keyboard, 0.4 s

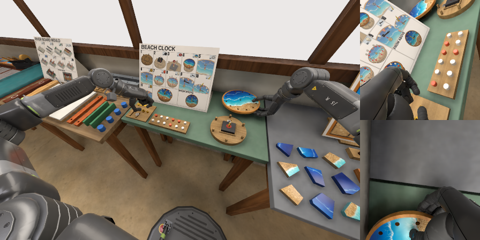R 353 433 459, -53 53 66, 34 85 -41, 23, tips 15 28 125, 21 66 125, 4 66 125, -13 67 122, -27 69 109. L -205 411 437, 0 100 -1, -90 0 -43, 12, tips 17 -27 106, 18 -66 108, 6 -43 74, -10 -40 66, -21 -39 59. Base. Camera 1252, -5 75 65, 100 6 0

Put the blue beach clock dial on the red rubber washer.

L> a44 f17 w11 e7
